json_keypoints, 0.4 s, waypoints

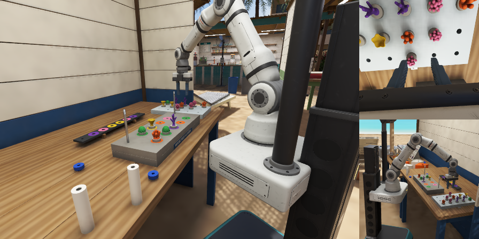R 601 -25 130, -1 1 -100, -87 -50 0, 43. Base. Camera -263 633 314, 77 -56 -31, -59 -80 -2
{"arm": {"points": [601.7, -25.4, 250.4, 628.2, -8.8, 130.4, 573.7, -40.3, 130.5]}, "base": [0.0, 0.0, 0.000]}

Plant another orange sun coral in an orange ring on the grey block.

{"arm": {"points": [639.1, -43.9, 233.2, 666.3, -27.7, 113.3, 611.9, -59.2, 113.1]}, "base": [-0.2, 0.0, 0.000]}
